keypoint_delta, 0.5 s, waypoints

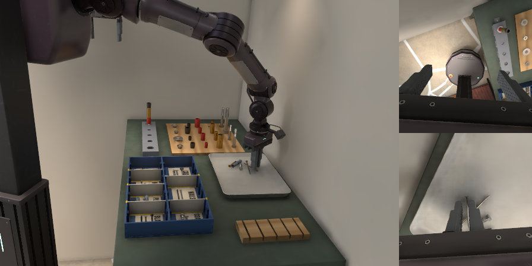R 234 543 1077, 3 100 0, -70 2 -71, 10. L -369 175 1408, 0 100 0, 97 0 -24, 110. Base. Camera 571, 2 37 93, 100 -6 0

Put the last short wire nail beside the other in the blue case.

R499512500494501492508501506 L499500500501499499501500499 B500500500
